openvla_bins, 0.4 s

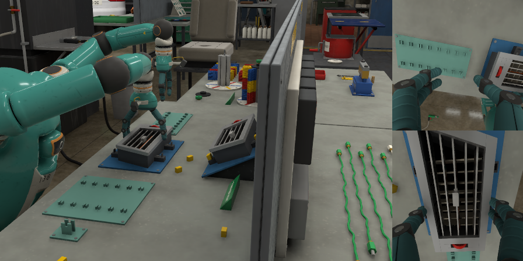R -168 12 1483, 1 94 33, -97 -7 22, 113, tips 0 -66 146, 12 64 147, -12 64 147. L -117 -134 1668, 0 95 32, -10 32 -94, 60, tips 0 39 145, 12 -38 147, -12 -38 147. Base. Camera 554, 0 -95 -32

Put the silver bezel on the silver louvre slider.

128 130 129 128 128 128 243 128 84 129 128 162 127 128 162 127 128 128 128 128 128 128 122 128 128 128 128 128 128 128 128 128 128 128 128
